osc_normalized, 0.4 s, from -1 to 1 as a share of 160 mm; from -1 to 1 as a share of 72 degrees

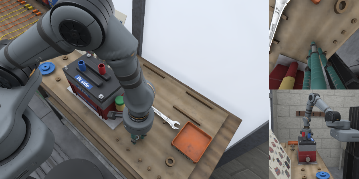R 369 -214 878, 0 -1 -100, -26 -96 1, 29. Base. Camera 155 -365 1560, 46 37 -81, 65 -76 2

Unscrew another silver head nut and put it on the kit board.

[0.033, 0.063, 0.401, 0.000, -0.002, -0.213, 0.54, 0.000, 0.000, 0.000]
